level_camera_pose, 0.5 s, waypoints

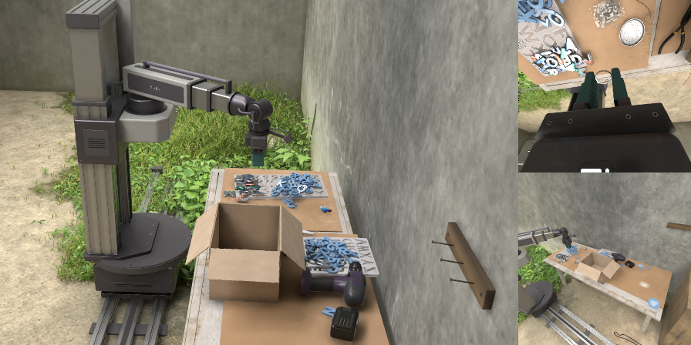R 28 851 1881, 0 100 0, -1 0 -100, 24. Base. Camera 1045, 2 43 90, 100 -4 0
R507713720500600500499500400024 B500500500

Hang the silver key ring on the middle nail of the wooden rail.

R507694720500600500499500400014
